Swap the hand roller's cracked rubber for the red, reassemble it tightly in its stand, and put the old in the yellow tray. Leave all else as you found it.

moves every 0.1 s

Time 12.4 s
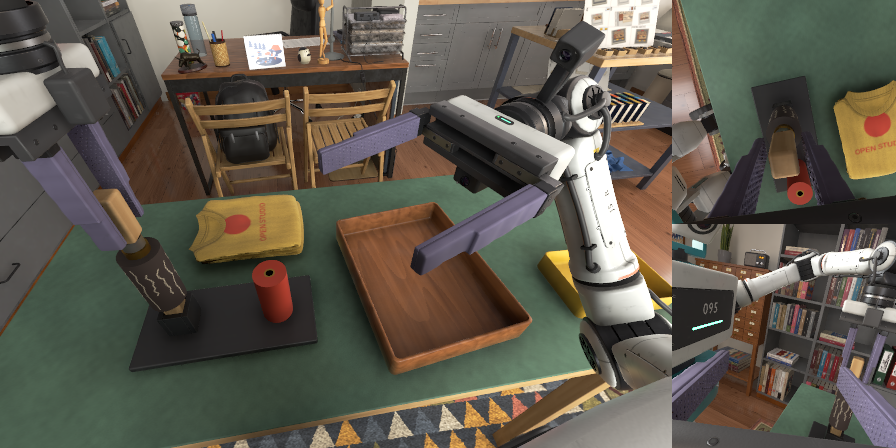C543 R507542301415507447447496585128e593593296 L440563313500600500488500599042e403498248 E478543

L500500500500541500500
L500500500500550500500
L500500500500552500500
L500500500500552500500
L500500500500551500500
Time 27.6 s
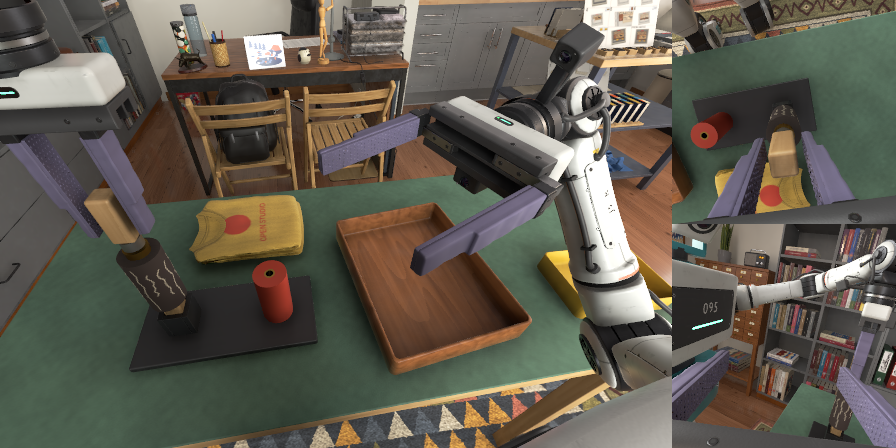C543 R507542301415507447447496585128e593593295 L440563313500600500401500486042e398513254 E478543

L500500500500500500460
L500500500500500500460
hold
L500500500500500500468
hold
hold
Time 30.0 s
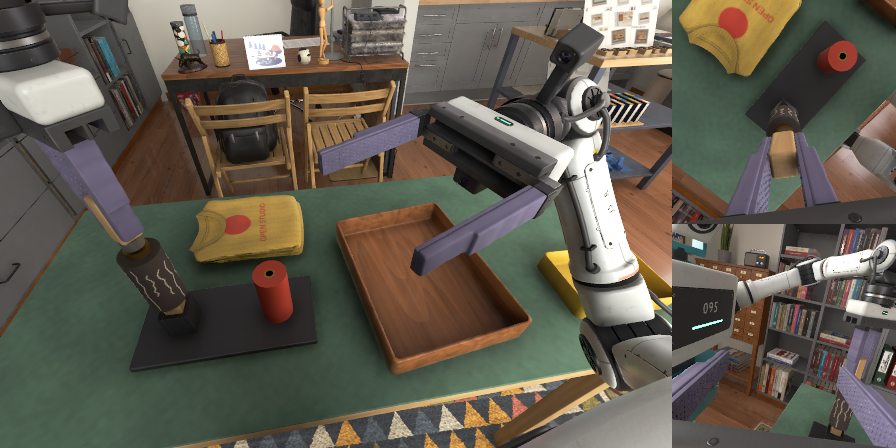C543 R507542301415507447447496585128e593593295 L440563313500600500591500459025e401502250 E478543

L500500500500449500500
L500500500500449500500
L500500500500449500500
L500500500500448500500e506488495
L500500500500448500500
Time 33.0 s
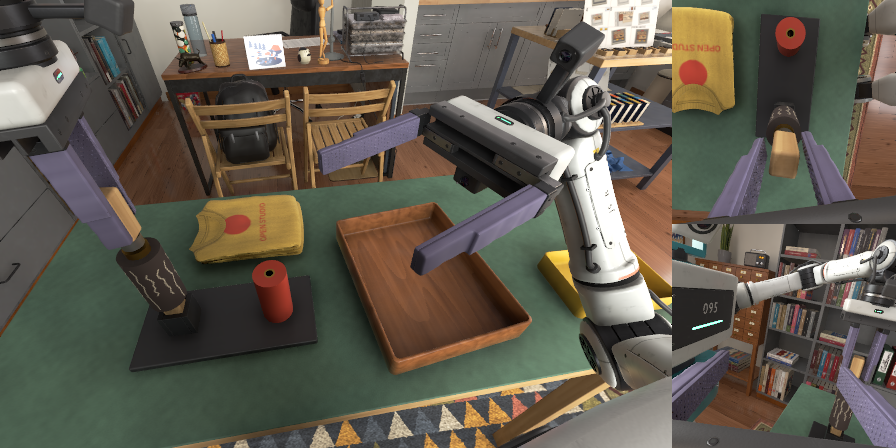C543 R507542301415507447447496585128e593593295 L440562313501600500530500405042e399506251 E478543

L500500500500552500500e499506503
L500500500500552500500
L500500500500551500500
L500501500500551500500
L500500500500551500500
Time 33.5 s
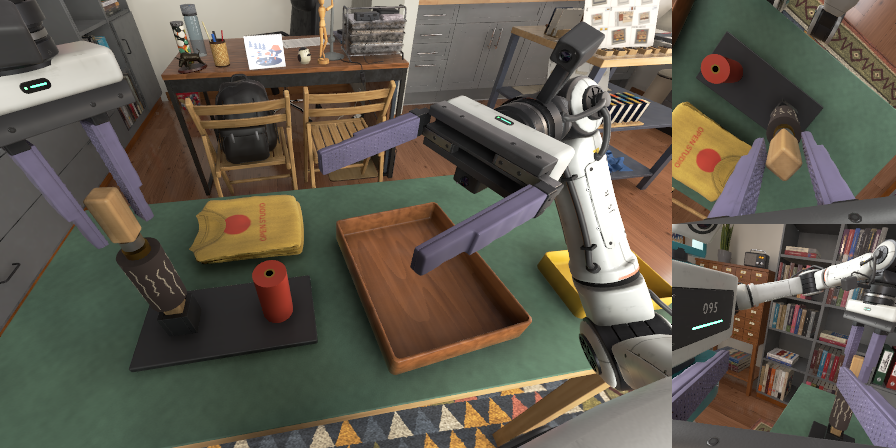C543 R507542301415507447447496585128e593593295 L440563313500600500437500422042e398510253 E478543

L500500500500551500500e499505502
L500500500500551500500
L500500500500548500500
L500501500500530500500
hold
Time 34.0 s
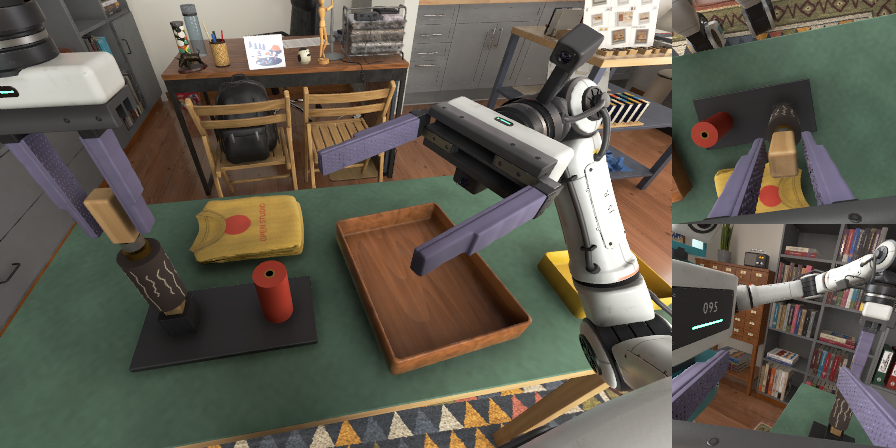C543 R507542301415507447447496585128e593593295 L440563313500600500401500486042e398514254 E478543

L500500500500501500500
L500500500500500500460
L500500500500500500460
L500500500500500500460
hold
L500500500500500500472
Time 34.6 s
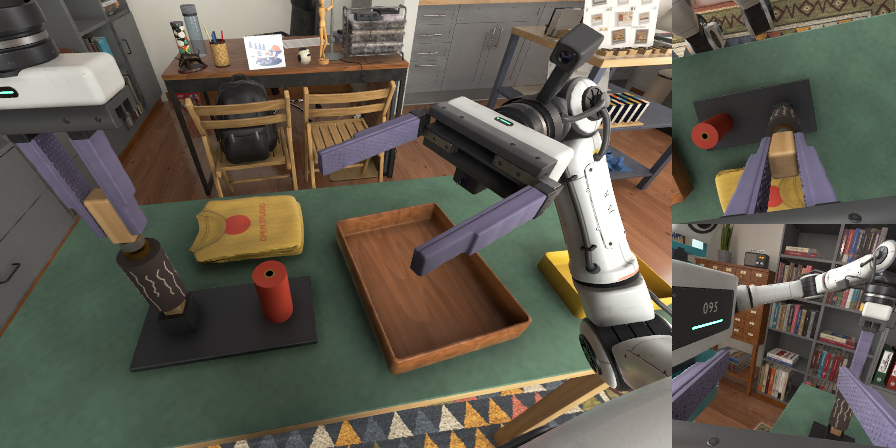C543 R507542301415507447447496585128e593593295 L440563313500600500401500486025e398514254 E478543

hold
L500500500500496500500
L500500500500478500500
L500500500500459500500
L500500500500450500500e501490496
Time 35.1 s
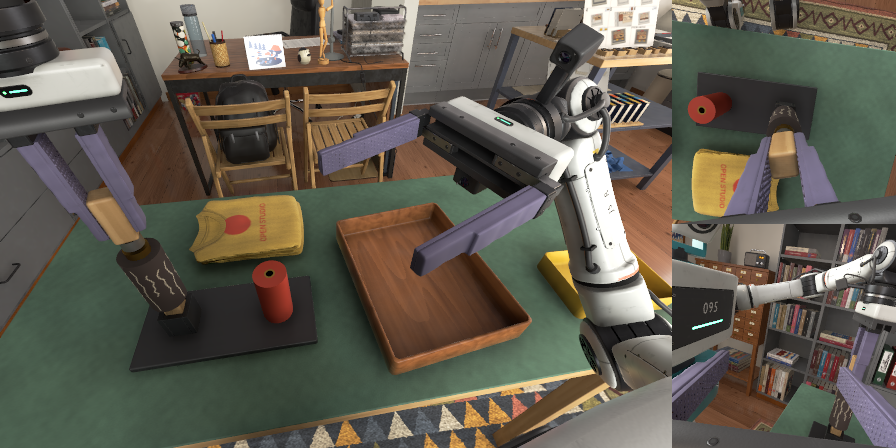C543 R507542301415507447447496585128e593593295 L440563313500600500411500455025e398513254 E478543

L500500500500449500500
L500500500500449500500
L500500500500449500500
L500500500500448500500
L500500500500448500500e503490497
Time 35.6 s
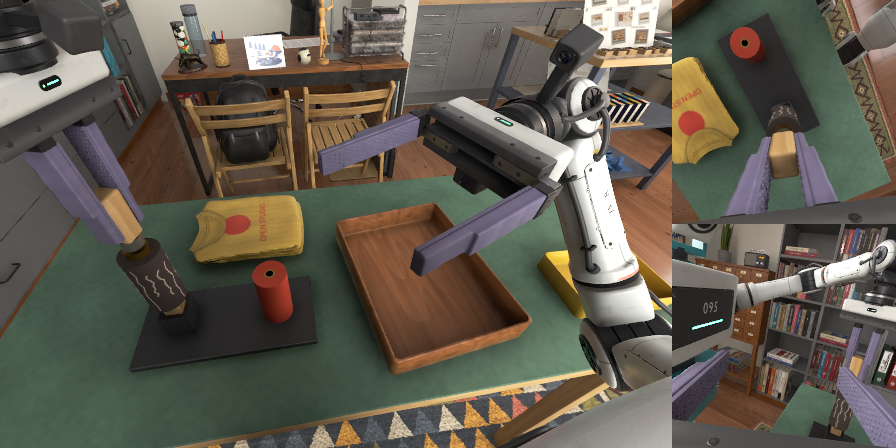C543 R507542301415507447447496585128e593593295 L440563313500600500498500400025e398508252 E478543

L500500500499449500500
L500500500499449500500
L500500500500449500500
L500500500500448500500e504489496
L500500500499448500500
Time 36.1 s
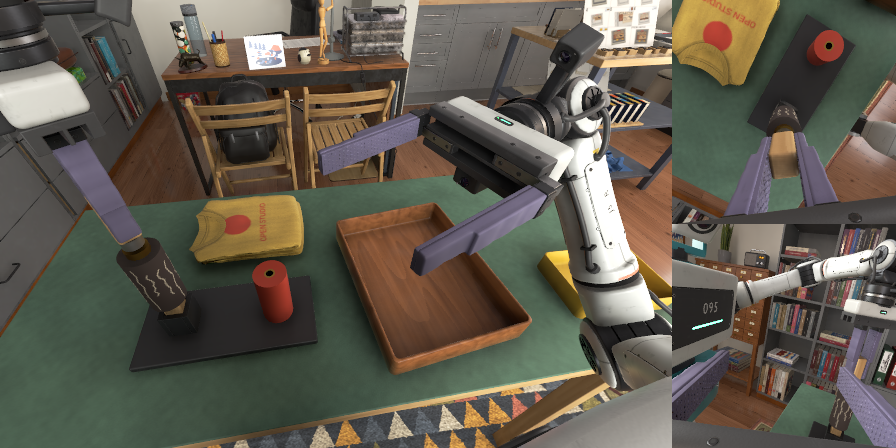C542 R507542301415507447447496584128e593593295 L440563313500600500582500442025e400503250 E478543

L500500500499449500500
L500500499500449500500
L500500499500449500500
L500500500499449500500e506488496
L500500500499448500500
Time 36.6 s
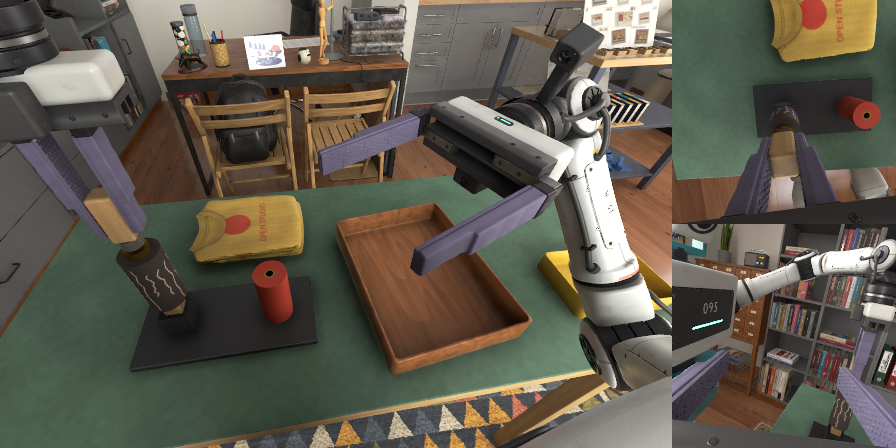C543 R507542301415507447447496585128e593593295 L440563313500600500593500536025e403498248 E478543

L501500500500448500500
L500500500500449500500
L500500500500449499500
L500500500500449499500e509488495
L501500500500449500500
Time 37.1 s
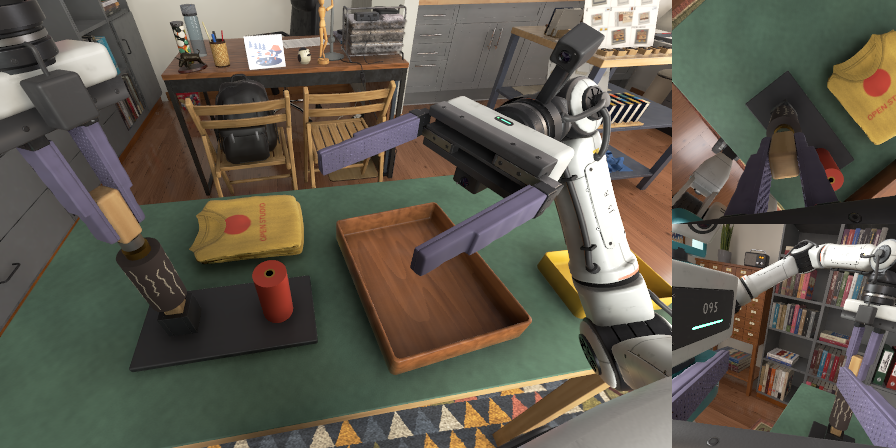C542 R507542301415507447447496584128e593593295 L440562313500600500522500597025e407491246 E478543

L501500500500452500517
L500500500500470499500
hold
hold
L500500500500500500500
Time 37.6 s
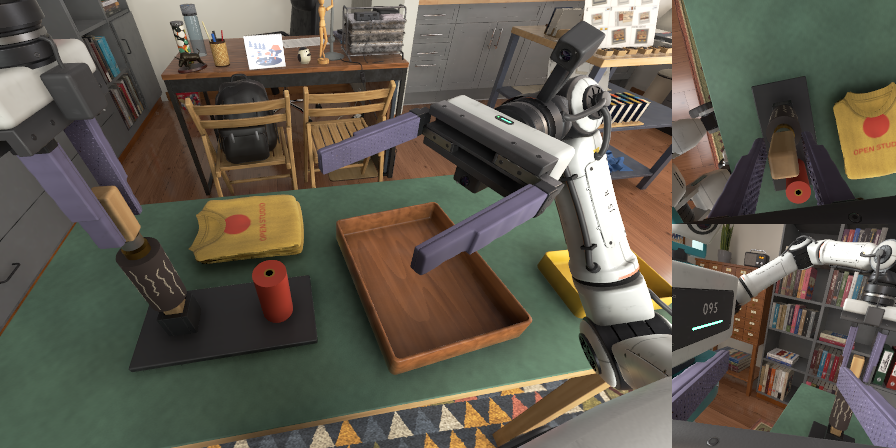C543 R507541301415507447447496585128e593593296 L440562313500600500486500599042e409488245 E478543

hold
hold
hold
L500500500500522500500
L500500500500544500500
L500500500500551500500
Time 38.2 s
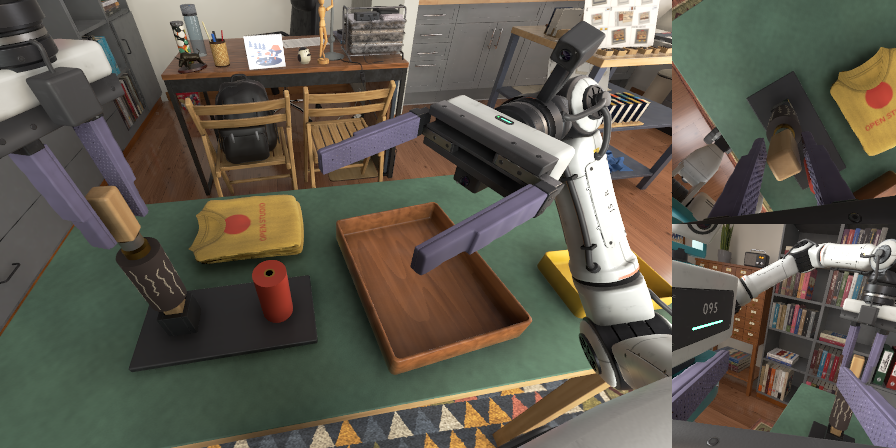C543 R507541301415507447447496585128e593593296 L440562313500600500528500596042e407491246 E478543

L500500500500551500500
L500500500500551500500e493509503
L500500500500551500500
L500500500500551500500
L500501500500551500500
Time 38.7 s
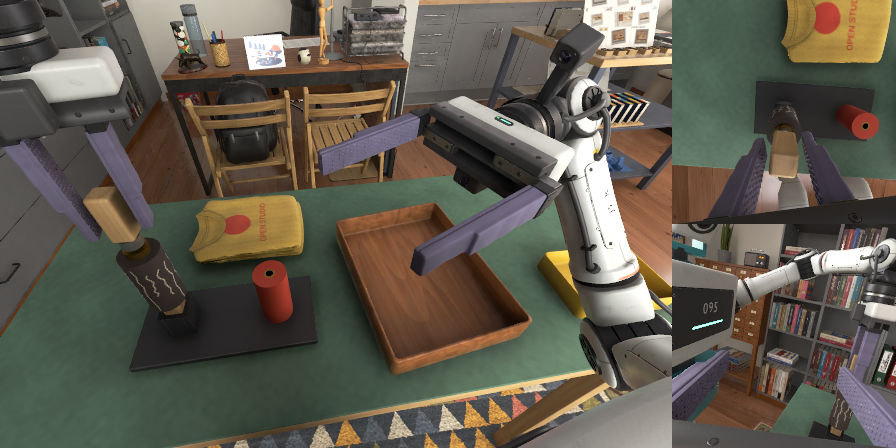C543 R507542301415507447447496585128e593593295 L440562313500600500595500530042e403497248 E478543

L500500500500552500500
L500500500500552500500e496508503
L500500500500551500500
L500500500500551499500
L500500500500551499500
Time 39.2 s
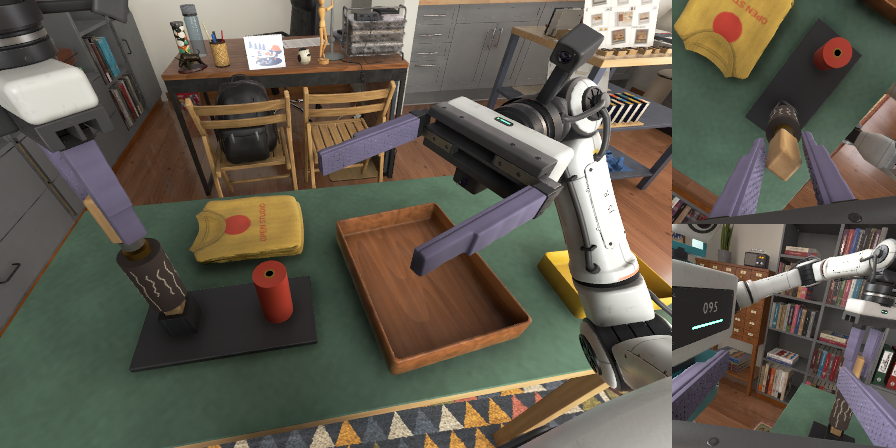C543 R507542301415507447447496585128e593593295 L440562313500600500578500437042e400503250 E478543

L500500500500551500500
L500500500500551500500e499506503
L500500500500551500500
L500500500500551500500
L500501500500552500500
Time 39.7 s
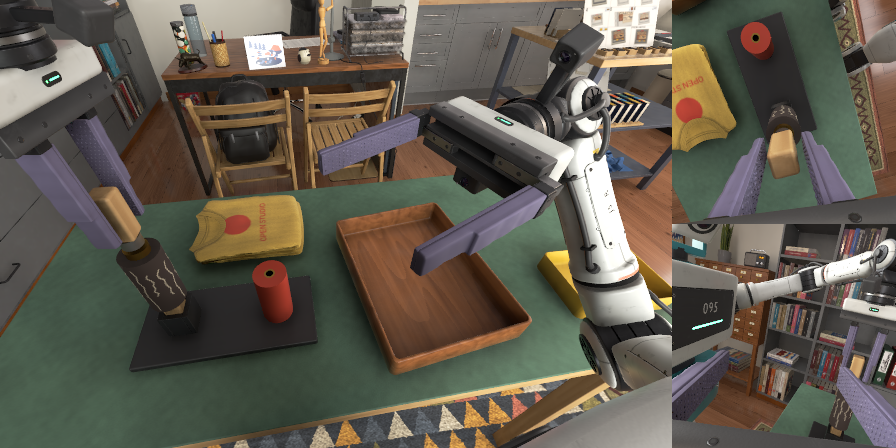C543 R507542301415507447447496585128e593593295 L440562313500600500492500400042e399507252 E478543

L500501500500552500500
L500500500500551500500e500505503
L500500500500551500500
L500500500500551500500
L500500500500551500500
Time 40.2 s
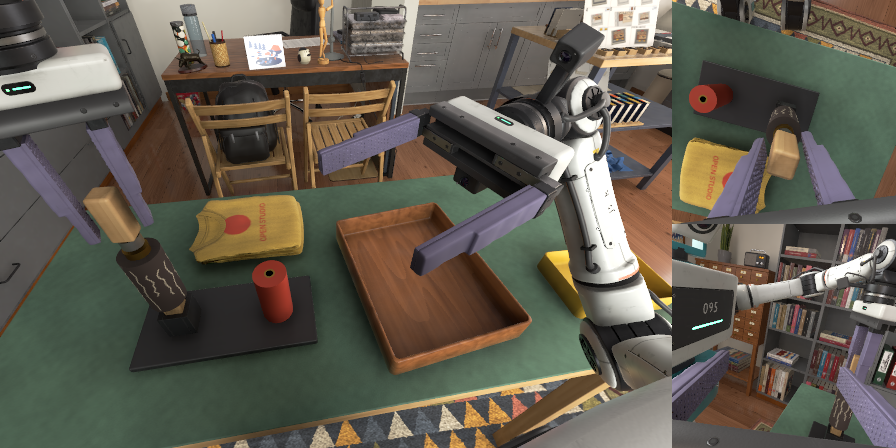C543 R507542301415507447447496585128e593593295 L440562313501600500412500452042e398512253 E478543

L501500500501548500500
L500500500500530500500
L500500500500510500500
hold
L500500500500500501460
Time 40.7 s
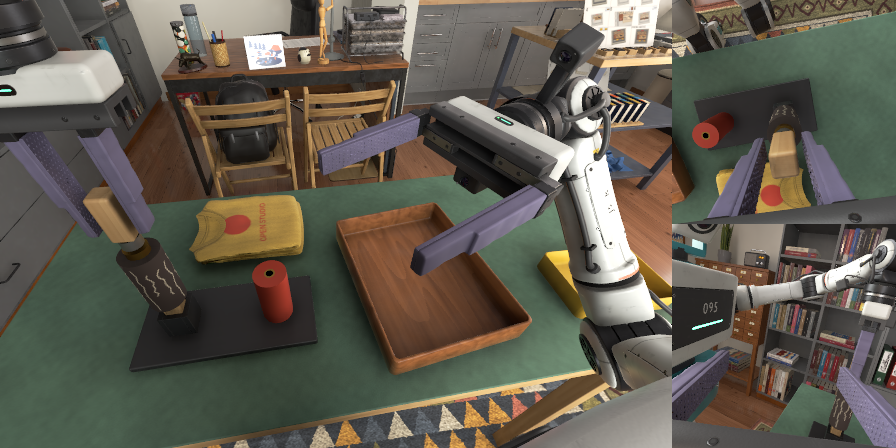C543 R507542301415507447447496585128e593593295 L440562313500600500401500486042e398514254 E478543

L500500500500500500460
L500500500500500500460
hold
hold
L500500500500500500474
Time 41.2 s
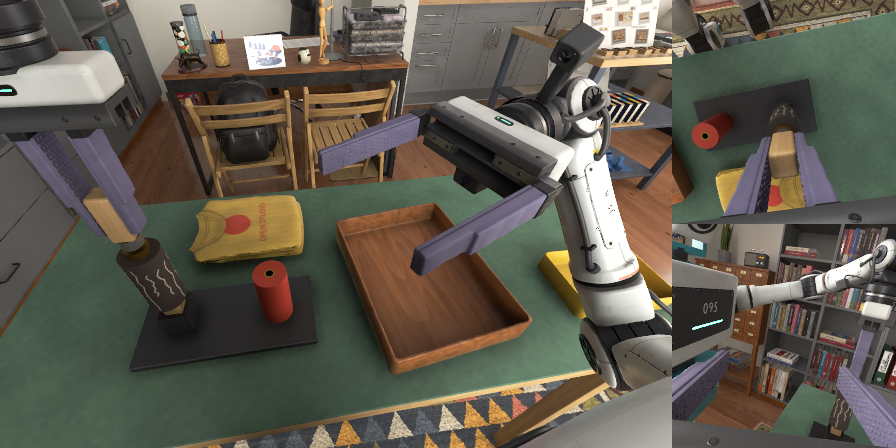C543 R507542301415507447447496585128e593593295 L440562313500600500401500486025e398514254 E478543

L500500500500496500500
L500500500500478500500e501494498
L500500500500459500500
L500500500500450500500
L500500500500449500500
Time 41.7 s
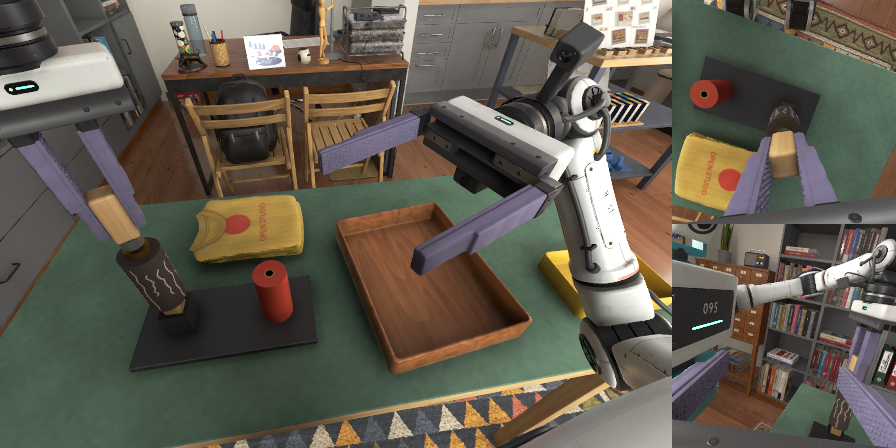C543 R507542301415507447447496585128e593593295 L440562313500600500421500439025e398511253 E478543

L500500500500449500500e502491497
L500500500500448500500
L500500500500448500500
L500500500500449500500
L500500500500449500500e503490497
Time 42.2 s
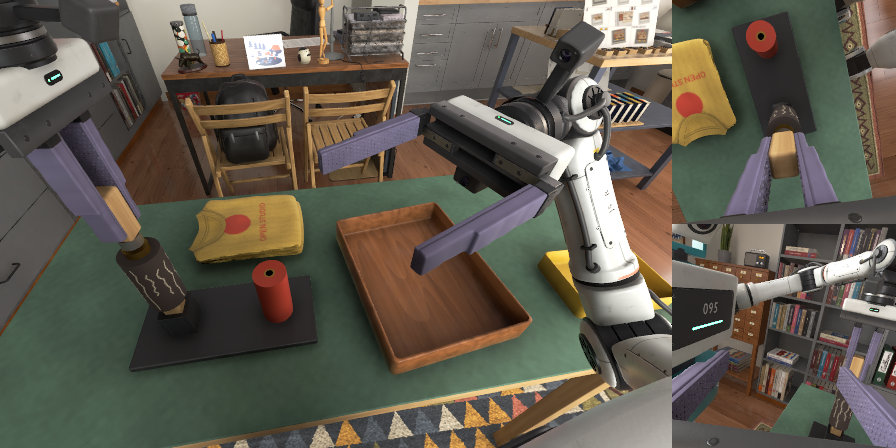C543 R507542301415507447447496585128e593593296 L440562313500600500517500401025e399507252 E478543

L500500500500448500500
L500500500500448500500
L500500500500449500500
L500500500500449500500e504490497
L500500500500449500500
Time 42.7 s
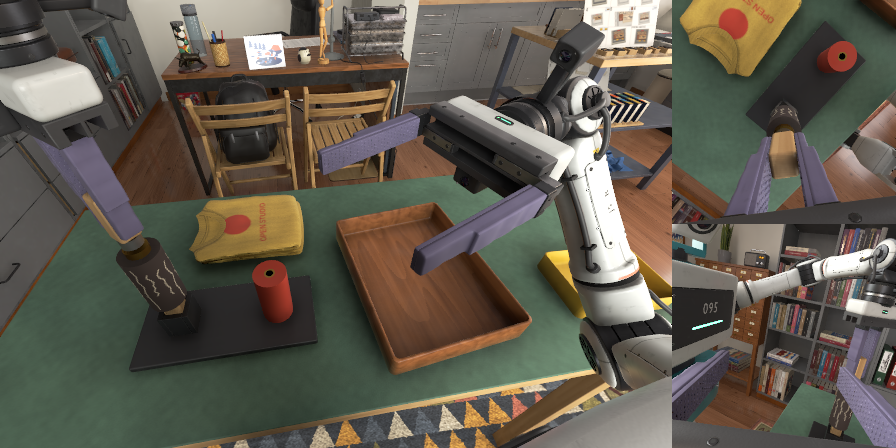C543 R507542301415507447447496585128e593593296 L440562313500600500591500459025e401502250 E478543

L500500500500449500500
L500500500500448499500e505489496
L500500500500448500500
L501500500500449500500
L500500500500449500500
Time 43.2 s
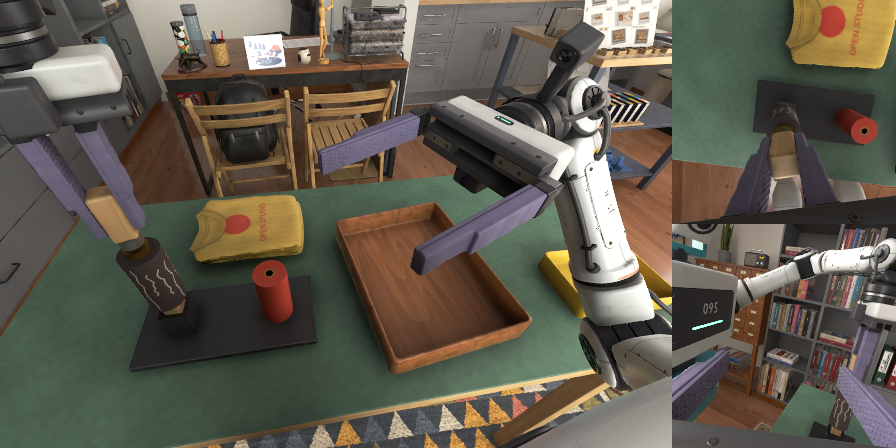C543 R507542301415507447447496584128e593593296 L440562313500600500585500553025e403496248 E478543

L500500500500449499500
L500500500500449499500e507488496
L501500500500448500500
L501500500500448500500
L500500500500452499517
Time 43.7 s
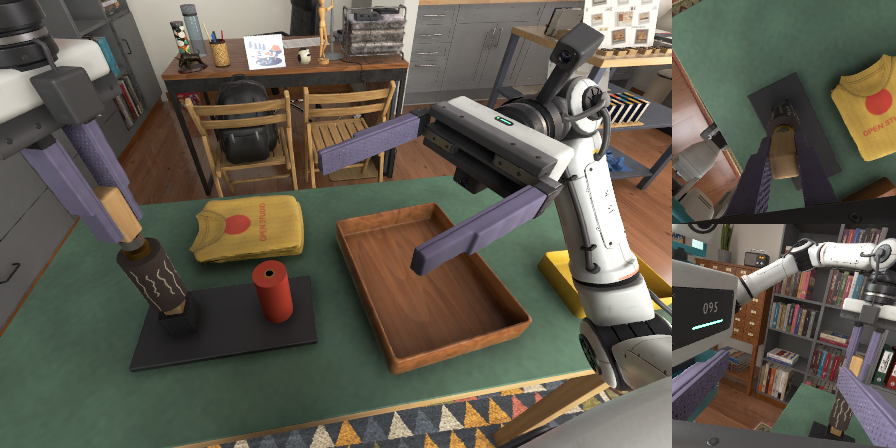C543 R507542301415507447447496584128e593593295 L440562313500600500512500599025e407490246 E478543

L500500500500471499500
L501500500500490500500
hold
L500500500500504500500
L499500500500523500500
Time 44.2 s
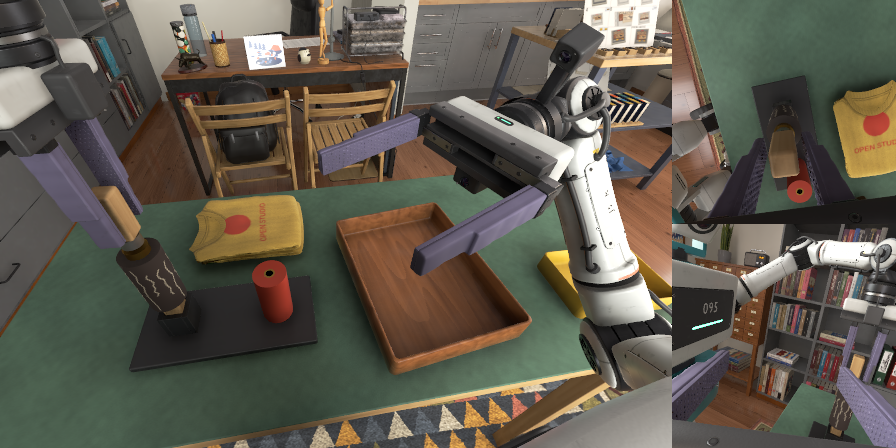C543 R507542301415507447447496585128e593593295 L440562313500600500488500599042e409489245 E478543

L499500500500542500500
L500500500500550500500
L500500500500551500500e493509503
L500500500500551500500
L500500500500551500500
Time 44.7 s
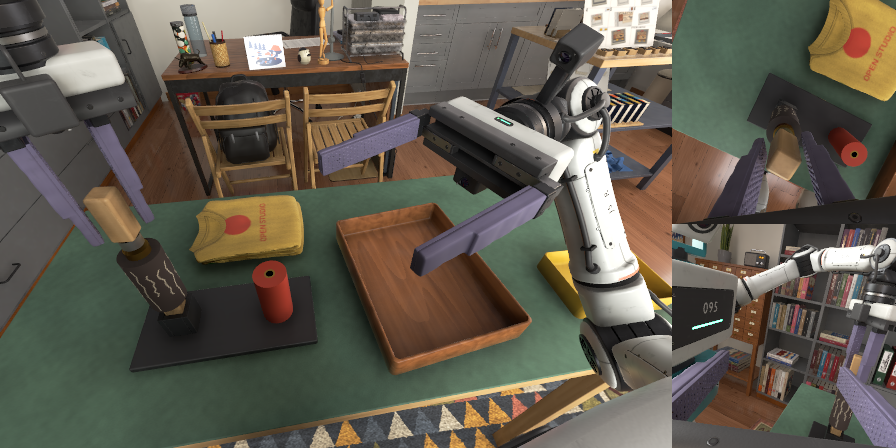C543 R507542301415507447447496585128e593593295 L440562313500600500577500564042e404495247 E478543

L500501500500551500500
L500500500500548499500
L500500500500530500500
hold
L501500500500501500500
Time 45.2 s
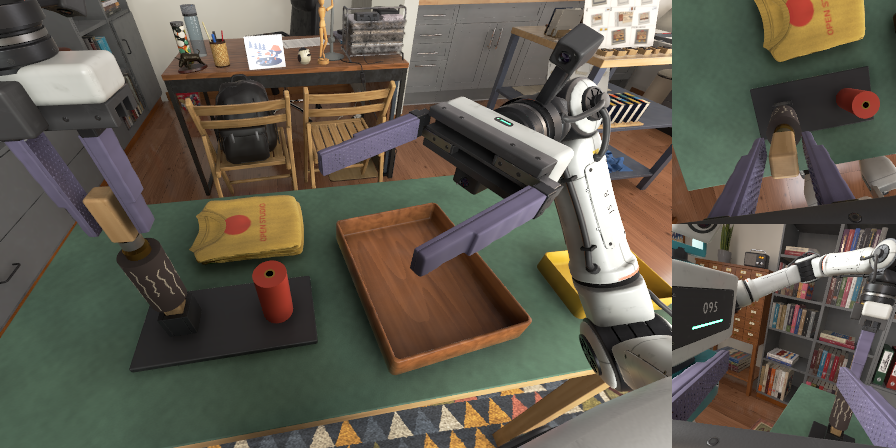C543 R507542301415507447447496585128e593593295 L440562313500600500599500514042e402499249 E478543

L500500500500500500460
L500500500500500500460
L500500500500499500460
hold
L500500500500500500474
hold
L500500500500498500500
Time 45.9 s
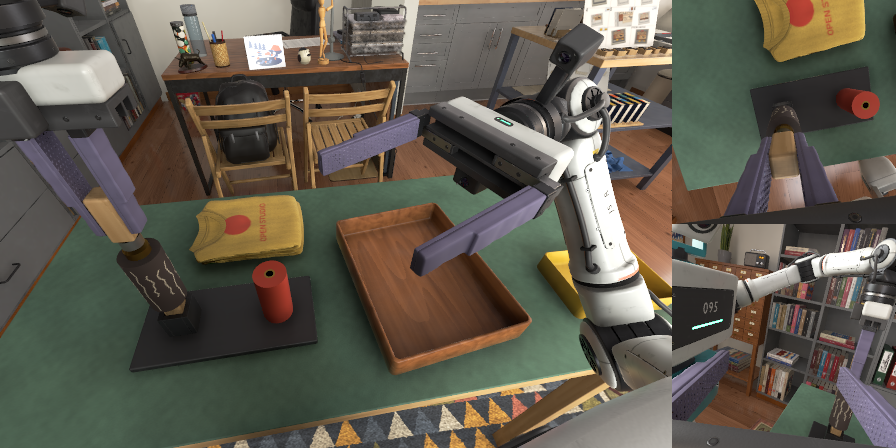C543 R507542301415507447447496585128e593593295 L440562313500600500599500514025e402499249 E478543

L500500500500486500500e503495498
L500500500500474500500
L500500500500469500500
L500500500500470500500
L500498500500482500500
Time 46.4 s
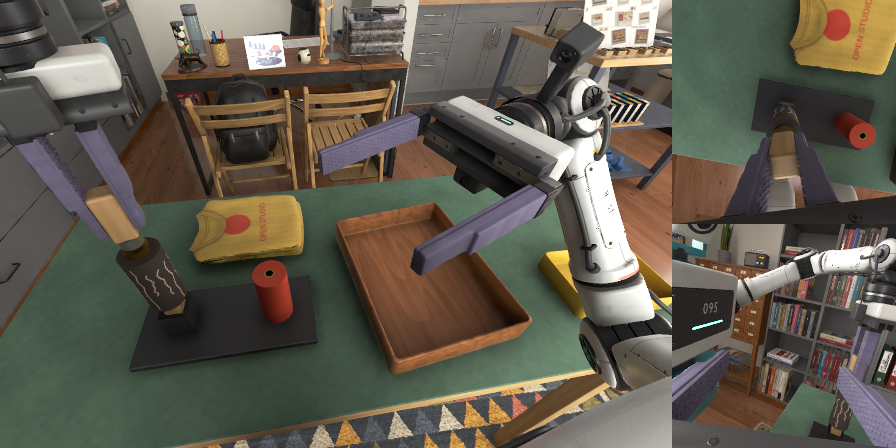C543 R507542301415507447447496585128e593593295 L440562313500600500584500555025e403496248 E478543

L500496500500494500500
L500494500
L500492500
L500491500
L500490500
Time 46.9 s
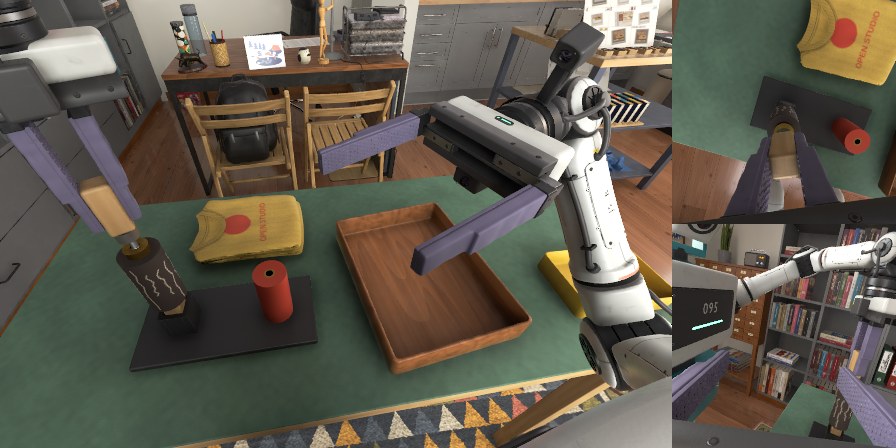C543 R507542301415507447447496585128e593593295 L440559313500600500581500559025e404495247 E478543

L500492500
L500494500
hold
L500499500
hold
hold
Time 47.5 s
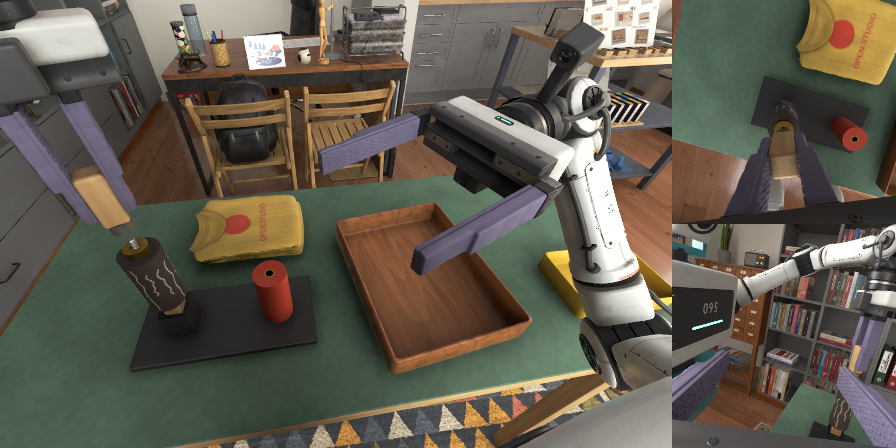C543 R507542301415507447447496585128e593593295 L440556313500600500581500559025e405494247 E478543

R495500501500502498500 L497493499
R489501502500505495493 L491487496502500501500
R483501503499508492500 L477488491505500503500
R477501504499510490487 L464493486507500504500e478495469
R473502505499511487500 L456497483508500505500e474499462
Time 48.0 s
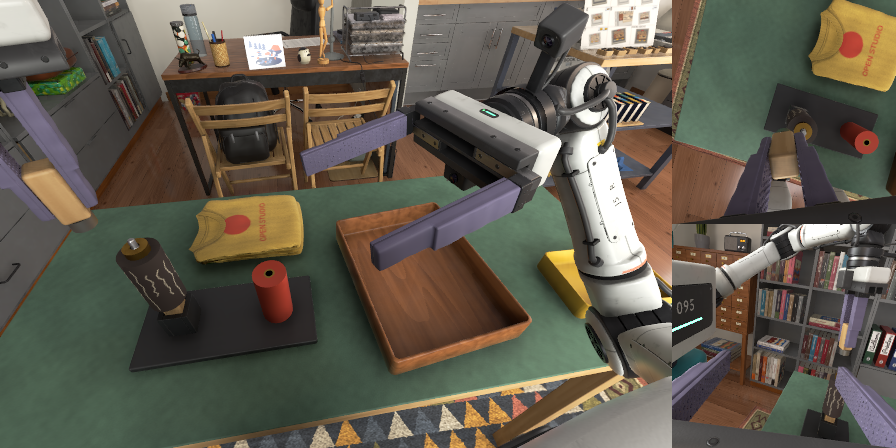C543 R500542302412517456456502590115e595589299 L431552309496600507581499559025e399492238 E478543

R472502505499512486495 L453498482508500506500e473504460
R472502506499513487500 L453497482508500506500e474508459
R473502506499513487495 L453496482508500506500e476511459
R473502506499512487500 L455497482508500506500e478515460
R473502506499513487494 L458497483508500505500e482516463
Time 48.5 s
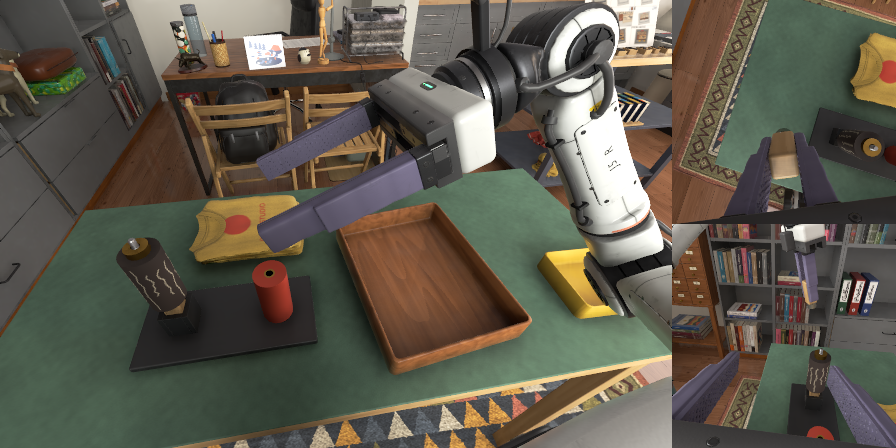C543 R486543304411537474477511597105e592574312 L408550300486597522581498559025e386498215 E478543

R474502506499513487500 L464497486507500505500
R475501505499512487494 L471498489505500504500
R475501506499513487500 L478498492503500503500
R474502506499513487495 L485499494502499502500
R475502505499512487500 L493499497
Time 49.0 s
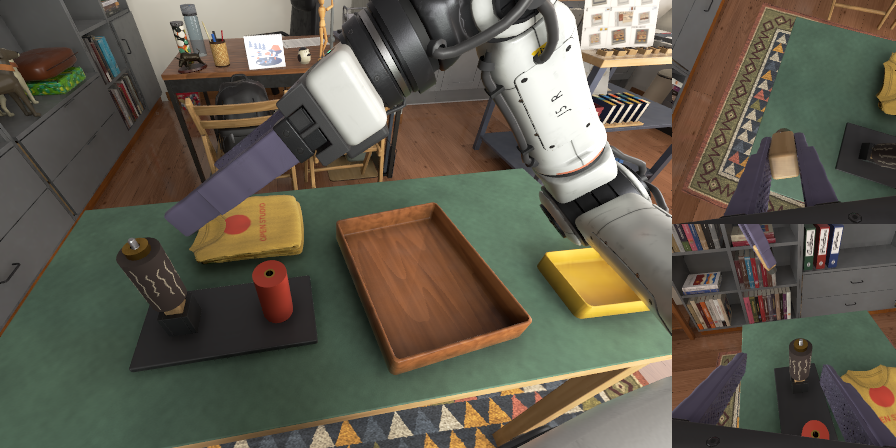C543 R470544307421561496507516599088e575556324 L391549293479592532581498559025e380505203 E478543

R475501505499512487494 L498499499501500501500
R476501505500513487500
R476501505500513487495 L500500500
R476501504499512487500
R476501504499512487494
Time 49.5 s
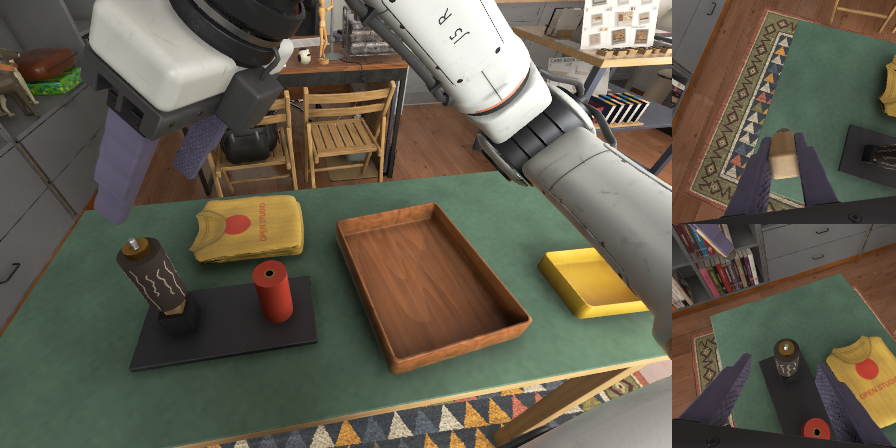C543 R456545310440579511533512594077e551538327 L390549292478592532581499559025e380505202 E478543

R476501504499512487500e462465491
R476502504499512487495e464463487
R477509504500512488500e465468484
R477516505500511489500e470476484
R482523506500507493500e480492490
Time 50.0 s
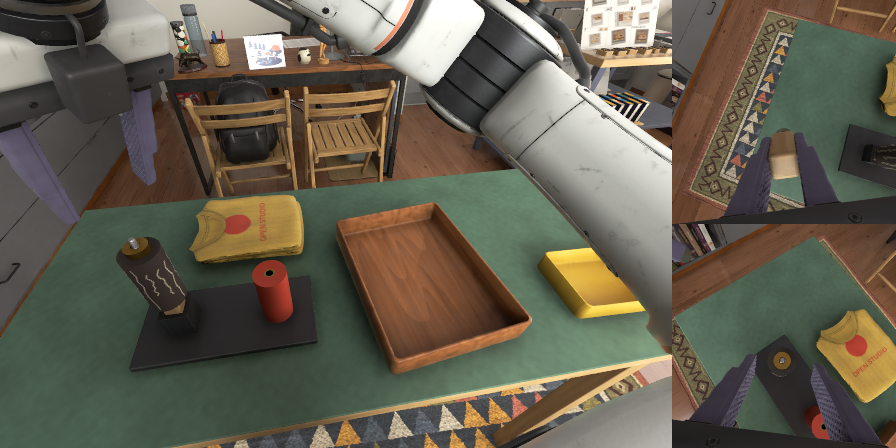C543 R445548311463591521553502584066e531520319 L390549292478592532581499559025e380505202 E478543

R488526505500503497500e490506497
R493524503
R496517502
R498509501
hold
